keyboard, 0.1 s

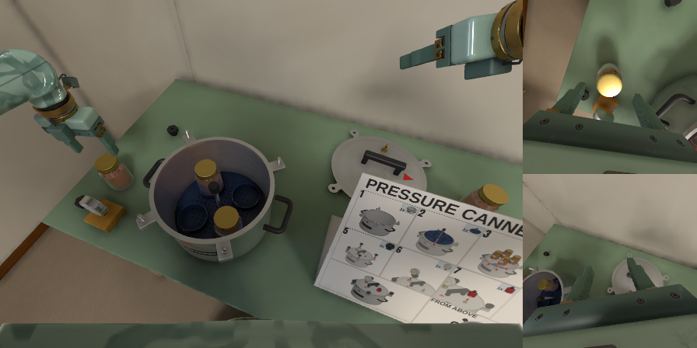R 272 227 382, -18 69 71, 97 0 24, 60. L -415 471 393, 0 100 1, 99 0 -10, 85. Base. Head 0 56. Camera 618, 0 83 56, 100 0 0

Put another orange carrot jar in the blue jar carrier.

L> f12 s1 x8
